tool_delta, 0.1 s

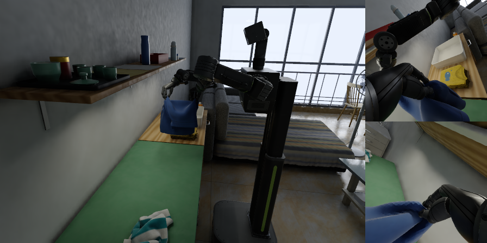R -104 333 1343, -20 97 -13, -81 -24 -53, 0, tips 13 30 104, 18 44 106, 2 42 105, -11 38 102, -24 39 92. L 95 333 1308, -9 98 19, 43 21 -88, 0, tips 15 -34 104, 17 -47 106, 1 -45 104, -11 -40 102, -23 -41 92. Base. Camera 1500, 1 35 94, 100 -2 0

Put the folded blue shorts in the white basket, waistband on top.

R500499499500500500500t506542470i497473484m502488492r500500500l500500500 L502500499500500500500t505458470i498527485m504512493r500501500l500500500 B502441500
